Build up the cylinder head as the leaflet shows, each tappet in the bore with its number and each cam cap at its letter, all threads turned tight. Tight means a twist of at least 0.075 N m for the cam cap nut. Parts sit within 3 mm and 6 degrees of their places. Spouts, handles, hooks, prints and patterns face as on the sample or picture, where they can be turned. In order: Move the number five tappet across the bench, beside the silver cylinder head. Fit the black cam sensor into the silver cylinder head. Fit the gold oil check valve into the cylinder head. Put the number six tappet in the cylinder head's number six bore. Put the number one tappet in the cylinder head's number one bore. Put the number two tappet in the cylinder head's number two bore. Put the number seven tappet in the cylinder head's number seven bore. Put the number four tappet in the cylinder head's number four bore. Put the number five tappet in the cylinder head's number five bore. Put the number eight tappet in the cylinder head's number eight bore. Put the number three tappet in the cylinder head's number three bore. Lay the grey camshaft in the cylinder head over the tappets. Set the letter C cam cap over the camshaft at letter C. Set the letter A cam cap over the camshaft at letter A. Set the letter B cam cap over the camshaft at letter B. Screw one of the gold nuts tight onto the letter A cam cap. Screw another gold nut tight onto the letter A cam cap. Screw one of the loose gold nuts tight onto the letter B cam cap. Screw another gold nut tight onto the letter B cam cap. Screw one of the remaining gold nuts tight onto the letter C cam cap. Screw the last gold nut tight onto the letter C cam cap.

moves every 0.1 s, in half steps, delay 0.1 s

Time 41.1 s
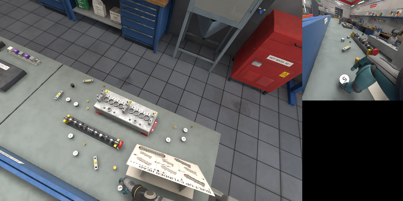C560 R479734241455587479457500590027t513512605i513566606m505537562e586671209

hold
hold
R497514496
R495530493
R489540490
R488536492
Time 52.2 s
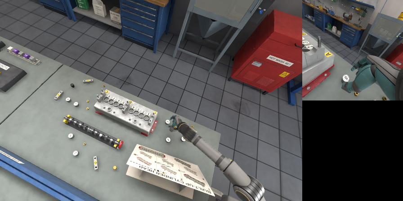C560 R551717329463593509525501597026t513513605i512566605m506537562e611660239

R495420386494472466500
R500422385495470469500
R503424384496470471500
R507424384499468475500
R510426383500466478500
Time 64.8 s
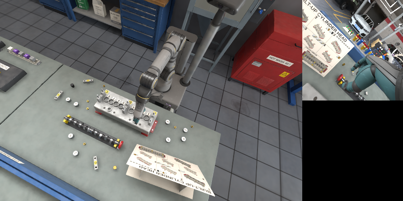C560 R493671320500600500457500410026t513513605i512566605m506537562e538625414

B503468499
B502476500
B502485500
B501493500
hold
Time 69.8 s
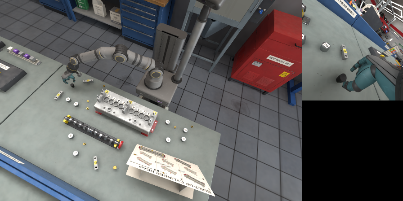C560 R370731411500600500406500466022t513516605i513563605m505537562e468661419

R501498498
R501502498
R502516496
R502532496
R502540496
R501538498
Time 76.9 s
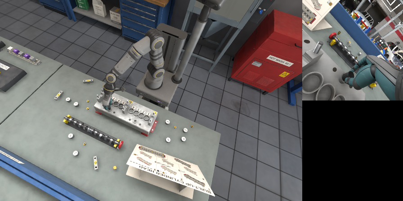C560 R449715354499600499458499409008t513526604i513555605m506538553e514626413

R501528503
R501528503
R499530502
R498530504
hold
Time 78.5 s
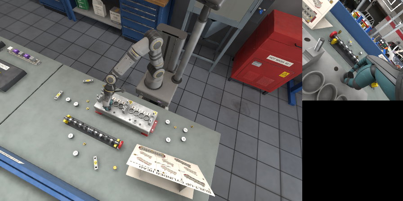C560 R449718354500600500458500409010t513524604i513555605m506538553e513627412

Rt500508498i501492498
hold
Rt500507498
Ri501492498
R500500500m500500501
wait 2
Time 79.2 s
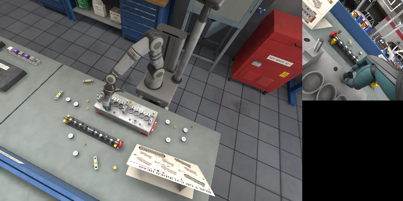C560 R449717354500600500458500409010t513524604i513556606m506538553e513626412

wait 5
Ri501493498
R498496499t500503499i500497499
Rt500499500i500501500
R498494499
Rt500499500i500502500
R500490500t500498500i500502500
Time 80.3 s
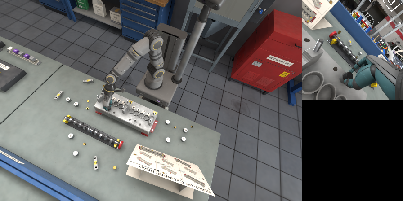C560 R449717354500600500458500409013t513522605i513558606m506538553e514626412

R500484500t500497500i500503500
R498480499t500493500i500506500m500499504
R498482499t500494500i500504500m500500505
R499488497m500500505
Rm500500505
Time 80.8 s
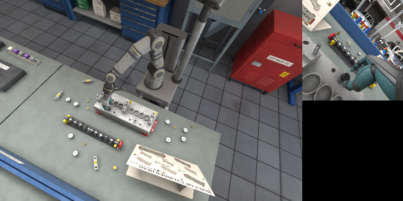C560 R449713354500600500458500409022t513516604i513563606m506538558e515626413

hold
Rm500499503
hold
Rt500503500i500496500
Rt500505500i500494500
Ri500494500
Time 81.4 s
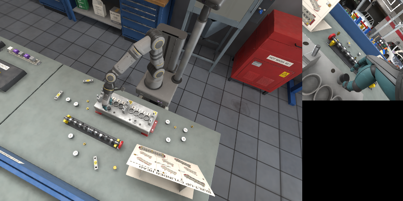C560 R449713354500600500458500409018t513518604i513560606m506536562e515626413

Rt500505500i500493500
Rt500504500i500493500
Rt499504500i500493500
Rt499504500i500493500
Rt500504500
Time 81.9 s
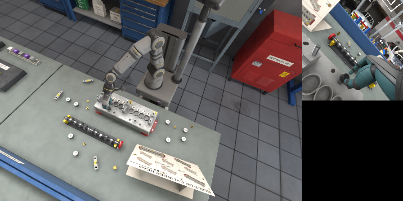C560 R449713354500600500458500409007t513524605i513550606m506536562e515626413

Rt500505500
R498504499t500505500
R498508499t500505500
R498514499t500502500i500497499
R500518500t500502500i500500499
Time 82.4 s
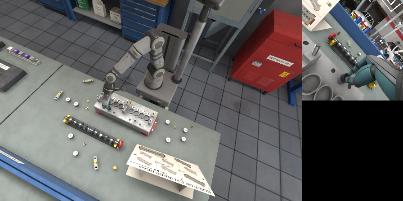C560 R449714354500600500457500409000t513530605i513547606m506536562e515626413

R500520500
R499524502
R500526500t500502500i500501501
R499530502t500505499i500499500
Rt501509497i501495498m500500498
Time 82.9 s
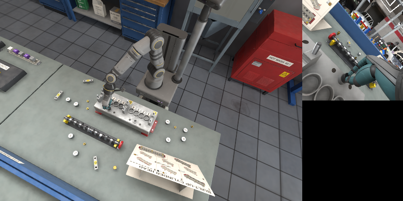C560 R449715354499600499457498410000t513529605i514546605m506536562e514626412

R499530502t501509497m500500497
Ri501496499
Rm500500497
hold
R501524498
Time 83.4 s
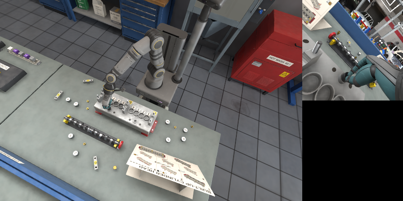C560 R449715354499600499457499410000t513530604i515542603m506537559e514626412

R501512498m500500497
R501496498
R501482498501498498500
R499472497m500501498
R498474499t500499501i499504502m500500505
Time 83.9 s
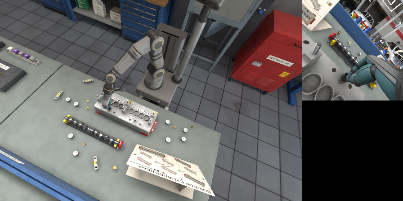C560 R449714354500600500458500409000t513534604i515543604m506537555e515626413

hold
Ri499503501
Rt500499500m500500504
hold
R499494497t500497500i500503500
R499480488500498500500t500491500i499508500
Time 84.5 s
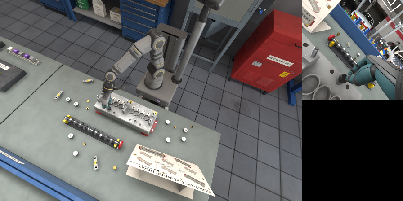C560 R449711354500600500458500409000t513532604i513547606m506536562e516626413

R497470470500494500500t500486500i499513500
R494476435500486500500
R490492402500482500500
R489510379500478500500i500503500
R493522372500478500500
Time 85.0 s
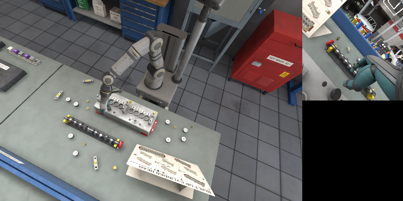C560 R448708339500600500467500406018t513518604i513560606m506537563e510628408

R497528372500478500500
R502530372498478499500
R508532373497480501500
R514532374497484501500
R522532375499486502500
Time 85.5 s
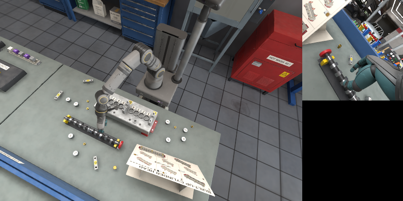C560 R448714312501600500482500402019t513518604i513561606m506537563e498637393

R529532376499488502500
R534534379499490502500
R540534380497492501500
R546536382498494499500
R549540388498494499500
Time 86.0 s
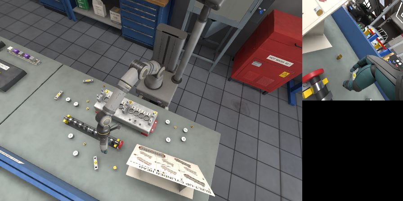C560 R455721288500600501489501401019t513518604i513561606m506537563e495648379

R550544396
R548546405
R538540425
R528530447
R514516471
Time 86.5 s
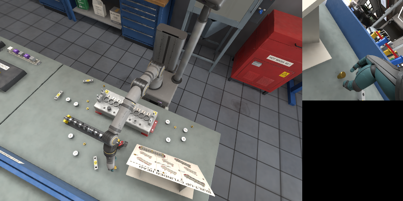C560 R466730267500600501491501400019t513518604i513561606m506537563e498671363

hold
hold
hold
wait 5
R496516503
R493532505
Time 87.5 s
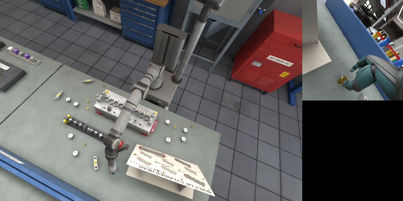C560 R466731265500600500491500400019t513518604i513561606m506537563e499673362

R493542505
R495540502
R497526501
hold
hold
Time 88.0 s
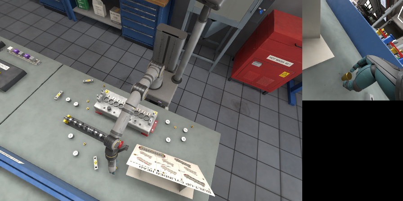C560 R465739266500600500491500400019t513518604i513561606m506537563e498676361

hold
Rt500503500i500496500
Rt500506500i500494500
Ri500494500
Rt500505500i500494500
Rt500504500i501494500
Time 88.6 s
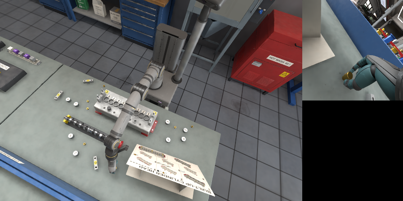C560 R465739266500600500491500400011t513523604i513555606m506537563e498676361

Rt500504500i501493500
Rt500501500i500496499
Rt500505498i500493497m500500499
Rt501510497i502490496m500500497
R499496502t501512496i502490496
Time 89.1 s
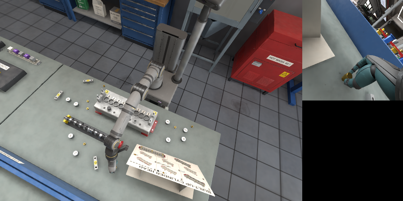C560 R465739266500600500491500400008t513523605i513551605m506537562e498676361

R501478503t501512497i502490497m500500497
R504454511500498500500m500500497
R511432532500496500500
R521420557500492500500m500500497
R531418579500492500500
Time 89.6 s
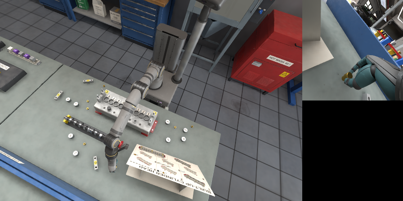C560 R466731268500600500492500400007t513525604i514552605m506537558e498664365

R540422592500490500500
R541430600500490500500i501489496m500500498
R543438605502488501500
R544450608503486499500
R545460613503486499500t501510497m500501498
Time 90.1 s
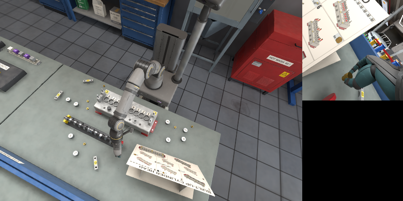C560 R475716289499600499500499400007t513524604i513552605m506537555e503640384

R546470616501486498500
R548476616501486498500
R548480616501486498500
R546482616503488499500
R545492613503488499500
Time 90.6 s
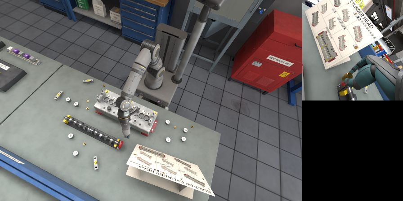C560 R485710313500600499510499401008t513524604i513551605m506538553e513628404

R543500605503488499500
R534514585501490498500
R524518560501492498500
R512516535
hold
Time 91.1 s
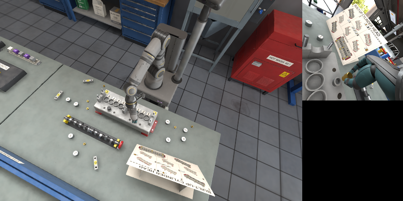C560 R493711333500600499517500401008t513524604i513551605m506538553e524625414

hold
R498500499
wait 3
R498500499
R499500497
hold
hold
